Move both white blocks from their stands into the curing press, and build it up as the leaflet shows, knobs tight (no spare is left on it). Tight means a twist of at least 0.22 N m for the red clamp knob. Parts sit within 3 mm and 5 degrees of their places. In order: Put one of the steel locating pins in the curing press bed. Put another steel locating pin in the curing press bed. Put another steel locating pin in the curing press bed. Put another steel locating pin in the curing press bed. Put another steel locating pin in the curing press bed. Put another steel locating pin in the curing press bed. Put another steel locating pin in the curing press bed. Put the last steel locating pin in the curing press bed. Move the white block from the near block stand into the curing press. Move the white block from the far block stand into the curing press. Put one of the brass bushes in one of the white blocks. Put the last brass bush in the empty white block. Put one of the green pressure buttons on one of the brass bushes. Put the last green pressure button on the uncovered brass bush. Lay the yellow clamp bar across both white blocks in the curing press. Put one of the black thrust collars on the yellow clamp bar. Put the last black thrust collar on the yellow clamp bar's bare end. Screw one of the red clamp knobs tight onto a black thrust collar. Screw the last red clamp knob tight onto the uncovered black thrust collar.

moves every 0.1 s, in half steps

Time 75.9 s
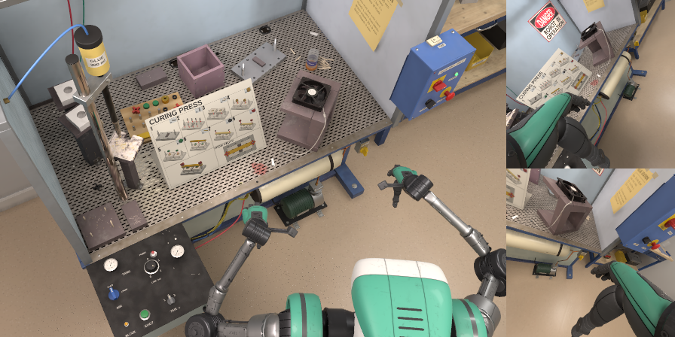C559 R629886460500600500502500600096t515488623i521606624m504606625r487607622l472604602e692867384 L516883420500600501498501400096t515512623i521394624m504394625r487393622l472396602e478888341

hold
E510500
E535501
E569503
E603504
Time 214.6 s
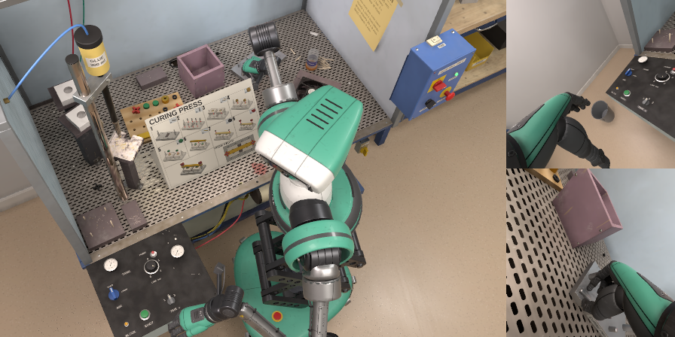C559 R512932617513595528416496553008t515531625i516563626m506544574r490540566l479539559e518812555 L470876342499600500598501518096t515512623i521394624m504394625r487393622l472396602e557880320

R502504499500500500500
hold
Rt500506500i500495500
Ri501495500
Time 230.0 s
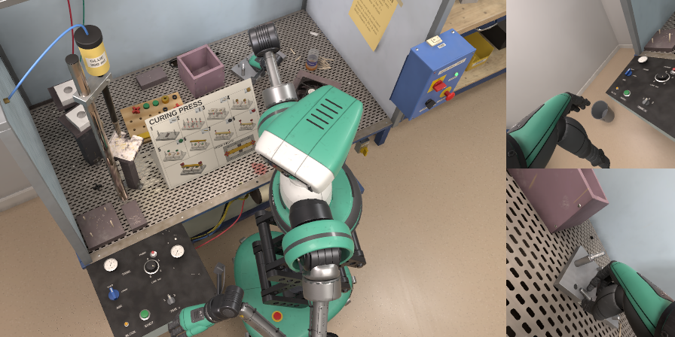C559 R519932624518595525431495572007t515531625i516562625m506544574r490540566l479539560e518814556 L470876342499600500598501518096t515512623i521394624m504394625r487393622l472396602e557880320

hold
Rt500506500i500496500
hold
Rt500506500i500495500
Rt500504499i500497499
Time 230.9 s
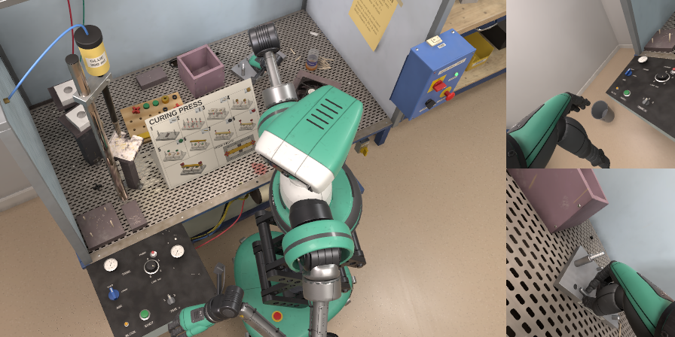C559 R519932624518595525431495572000t515537625i516557626m506544571r490540563l479539557e518814556 L470876342499600500598501518096t515512623i521394624m504394625r487393622l472396602e557880320

R497500493500496500500r500501498l500501498
R490500488500492500500t500504499i500497499
R486500483500488500500
R484500480500486500500t501504499i500496499m500500499
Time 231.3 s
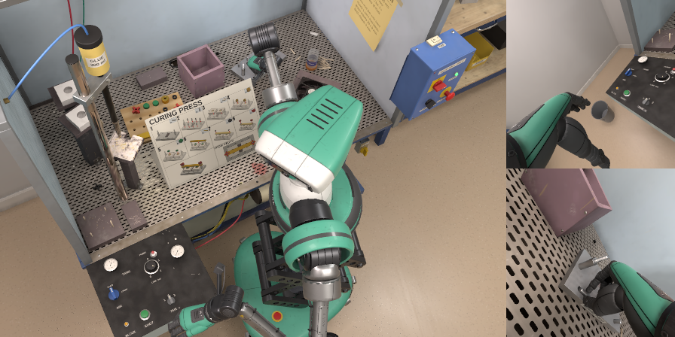C559 R517932621517595526427494568000t514538624i516557625m506544569r490541561l478540555e518814556 L470876342499600500598501518096t515512623i521394624m504394625r487393622l472396602e557880320

R484500477500486500500
R481500474500486500500
R480500475500488500500t501503499i500497499
R481502477t501502499
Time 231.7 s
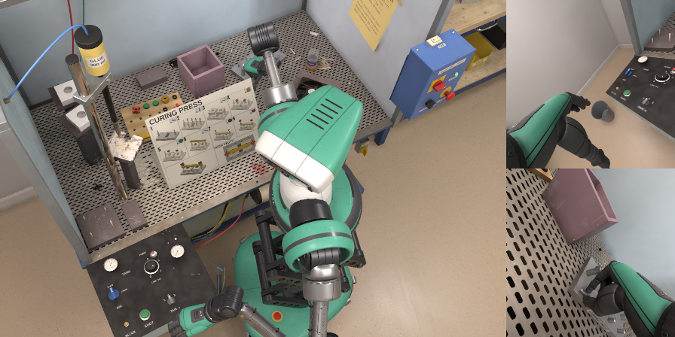C559 R513932617515595528421494562000t515538624i516557626m506544569r490541561l478540555e517812555 L470876342499600500598501518096t515512623i521394624m504394625r487393622l472396602e557880320

R481502479i500498499m500500501
R482500481t501503499i500497499r500500501
R486500486t501504499
R490500490m500500499r499500500
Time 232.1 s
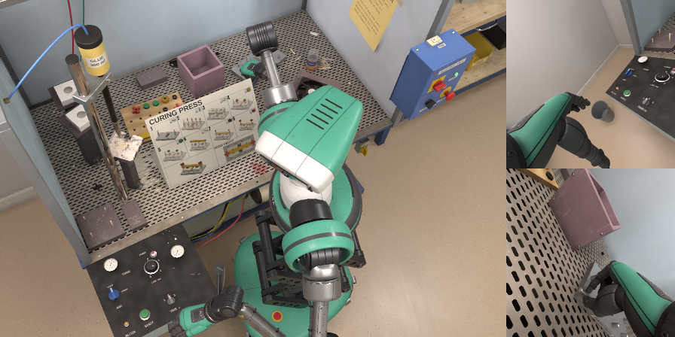C559 R510932613515595528421494561000t515537624i516557625m506544570r490541562l478540555e516811554 L470876342499600500598501518096t515512623i521394624m504394625r487393622l472396602e557880320

R495500494r500500499
R497500497500498500500i501496499
hold
hold
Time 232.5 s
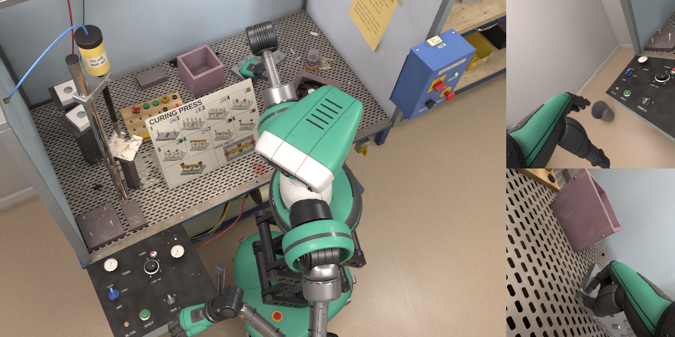C559 R509932613514595528420494560000t515537624i516557626m506544569r490541561l478540555e516810554 L470876342499600500598501518096t515512623i521394624m504394625r487393622l472396602e557880320

hold
R501500502t501503499i500497499
Rt500501500i500499500
Rt500499500i500501500
Rt500499500i500501500
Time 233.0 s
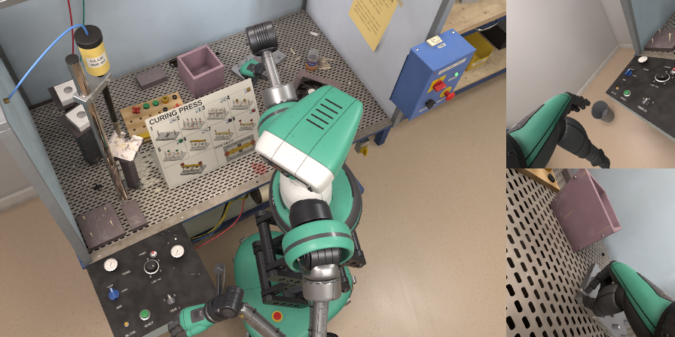C559 R509932613514595528420494560000t515537624i516558626m506544569r490541561l478540555e516810554 L470876342499600500598501518096t515512623i521394624m504394625r487393622l472396602e557880320

Rt500498500i500502500
Rt500497500i500503500
Rt500496500i499505500
Ri499505500
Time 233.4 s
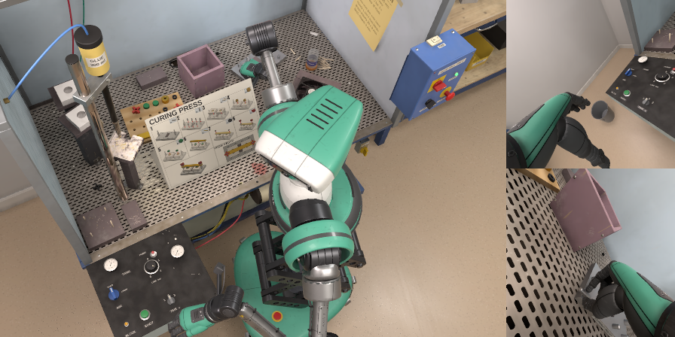C559 R509932613514595528420494560003t515534624i516559625m506544569r490541561l478540555e516810554 L470876342499600500598501518096t515512623i521394624m504394625r487393622l472396602e557880320

R500500500
Ri500501500m500500502r500500502l500500501
R499500498t500499500m500499503l500499503
R495498494500502500500m500499503r500500502
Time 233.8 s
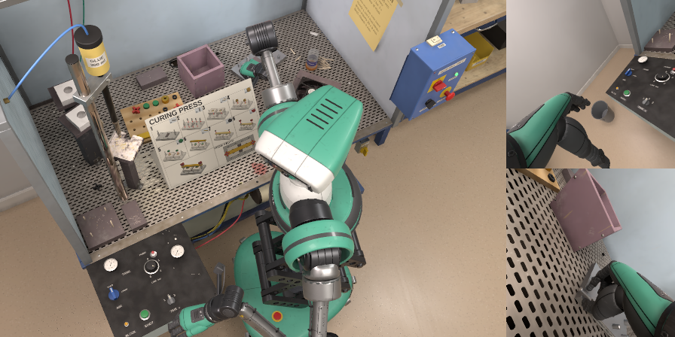C559 R509932613514595528421494560007t515532624i516563625m506543571r490541563l478540557e516810554 L470876342499600500598501518096t515512623i521394624m504394625r487393622l472396602e557880320

R491498489502502499500m500500502r500500502
R489498486502502499500m500500502
R489500486502502499500r500500502l501500501
R492502491503502497500m500500502
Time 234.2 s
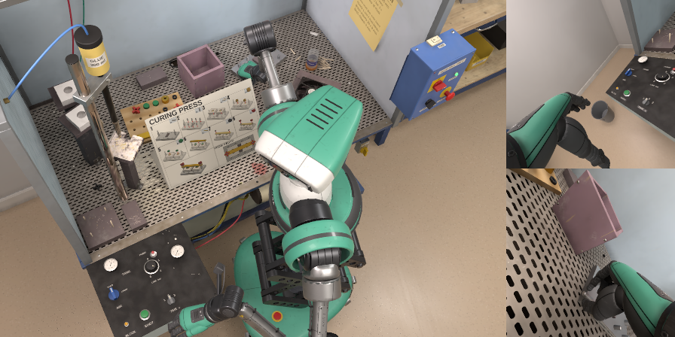C559 R507932610516595529421494562007t515531624i516563625m506543573r490541565l479539559e514809553 L470876342499600500598501518096t515512623i521394624m504394625r487393622l472396602e557880320

R496508495
hold
R500504500502500499500
R500500500r500499501
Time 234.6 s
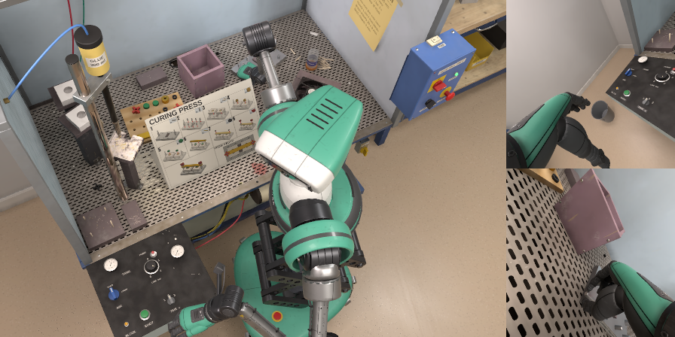C559 R507933610517594530422495562007t515531624i516563625m506543574r490541566l479539559e513810553 L470876342499600500598501518096t515512623i521394624m504394625r487393622l472396602e557880320

hold
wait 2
R503498500t501502500i500497500
Rt500504500i500495500
Rt500504500i500495500
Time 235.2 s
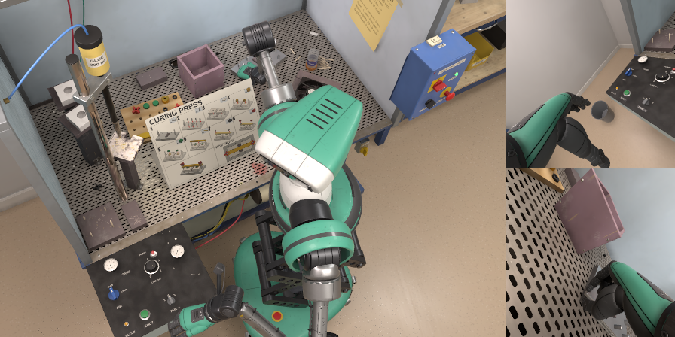C559 R507933610517594530422495562004t515533624i516561626m506543574r490540566l479539559e513810553 L470876342499600500598501518096t515512623i521394624m504394625r487393622l472396602e557880320

R500500500t500504500i500495500
Rt500504500i501495500
Rt501500500i500498500
Rt501504499i501494498m500500499r500500499
